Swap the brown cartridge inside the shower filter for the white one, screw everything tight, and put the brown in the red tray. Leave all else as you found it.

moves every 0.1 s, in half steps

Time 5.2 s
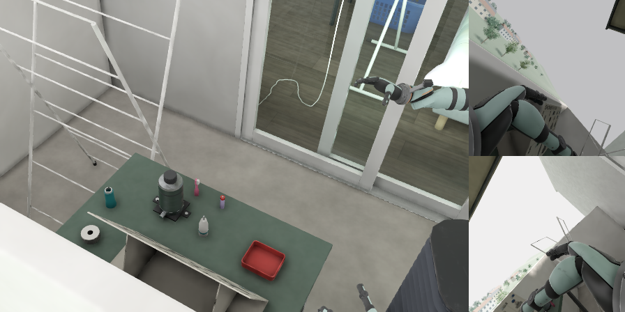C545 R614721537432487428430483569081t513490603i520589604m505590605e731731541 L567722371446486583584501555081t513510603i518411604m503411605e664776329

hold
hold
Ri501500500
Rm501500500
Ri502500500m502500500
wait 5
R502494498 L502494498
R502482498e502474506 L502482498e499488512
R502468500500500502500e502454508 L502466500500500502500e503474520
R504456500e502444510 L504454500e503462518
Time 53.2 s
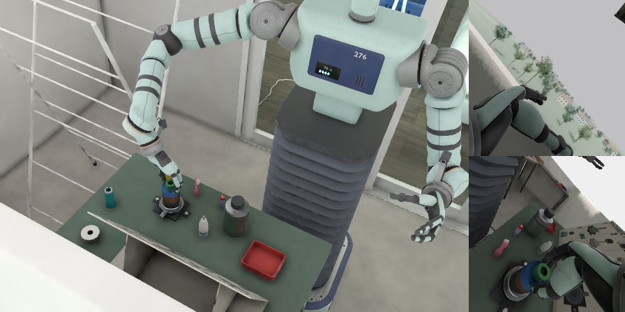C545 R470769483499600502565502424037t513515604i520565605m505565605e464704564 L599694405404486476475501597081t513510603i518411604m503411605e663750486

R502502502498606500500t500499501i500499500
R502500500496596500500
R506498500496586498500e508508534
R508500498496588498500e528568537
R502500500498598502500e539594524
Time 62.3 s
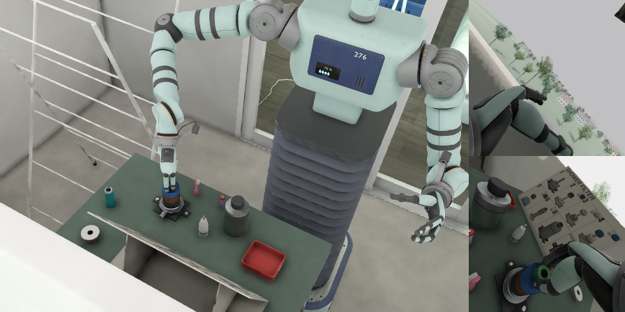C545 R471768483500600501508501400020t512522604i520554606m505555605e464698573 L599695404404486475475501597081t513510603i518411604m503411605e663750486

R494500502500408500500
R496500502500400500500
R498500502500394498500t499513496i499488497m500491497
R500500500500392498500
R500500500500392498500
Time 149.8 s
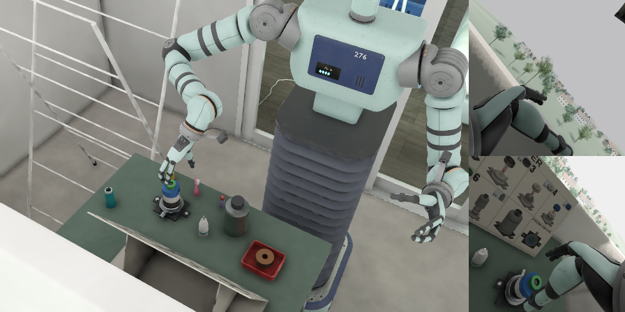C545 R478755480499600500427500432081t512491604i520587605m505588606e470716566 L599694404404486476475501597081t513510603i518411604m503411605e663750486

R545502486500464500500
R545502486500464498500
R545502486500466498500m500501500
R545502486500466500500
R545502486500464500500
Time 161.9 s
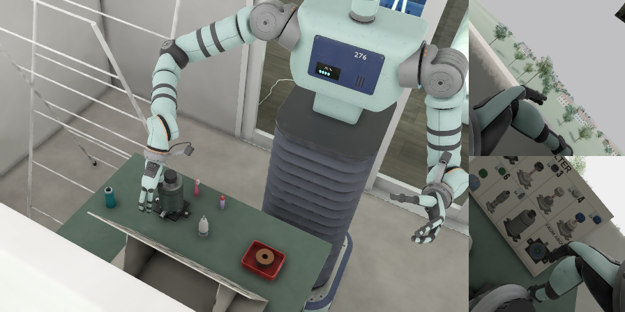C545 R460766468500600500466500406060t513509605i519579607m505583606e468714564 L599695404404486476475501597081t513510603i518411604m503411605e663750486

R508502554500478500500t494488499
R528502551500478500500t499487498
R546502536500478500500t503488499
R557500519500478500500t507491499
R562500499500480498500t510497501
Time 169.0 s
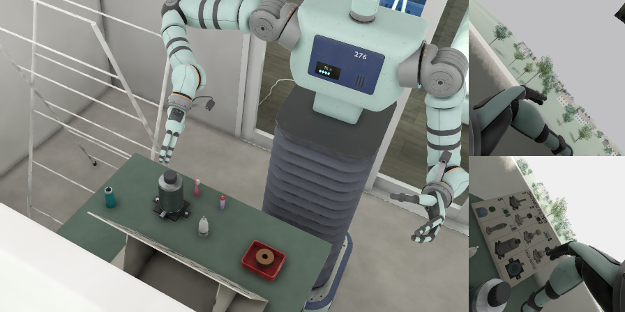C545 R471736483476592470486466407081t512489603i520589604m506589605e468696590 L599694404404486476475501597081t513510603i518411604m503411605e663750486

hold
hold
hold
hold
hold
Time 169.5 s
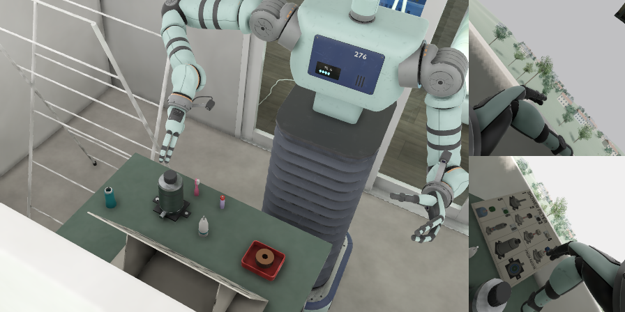C545 R471736483476592470486466407081t512489603i520589604m506589605e468696590 L599694404404486476475501597081t513510603i518411604m503411605e663750486

done
